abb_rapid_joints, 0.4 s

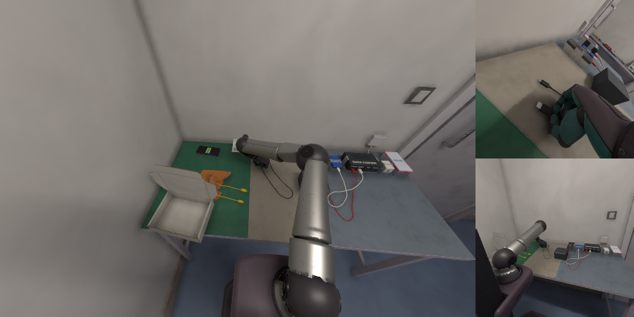R joints 8 75 54 68 89 -88 -46, 658 81 -4, 5 -1 -100, 23 -97 2, 0, tips 18 37 107, 19 53 108, 6 44 74, -10 40 66, -21 39 60. Torso joints 663. Base. Camera 23 162 728, 68 7 -73, 10 -100 0
MoveAbsJ [7.8,74.6,53.8,67.8,88.9,-87.5,-46.3], vmax, fine, tool0;
g_MoveTo 0.0;
Set_thumb [17.7,37.1,106.7];
Set_index [18.9,53.1,108.2];
Set_middle [6.2,43.5,74.3];
Set_ring [-9.9,40.1,65.9];
Set_little [-21.4,38.9,59.6];
Set_torso [662.9];
Set_base [0.0,0.0,0.0];

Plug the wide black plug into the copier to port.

Set_thumb [17.7,40.1,104.7];
Set_index [19.9,48.1,106.2];
Set_middle [6.2,43.5,72.3];
Set_ring [-9.9,40.1,63.9];
Set_little [-21.4,38.9,57.6];
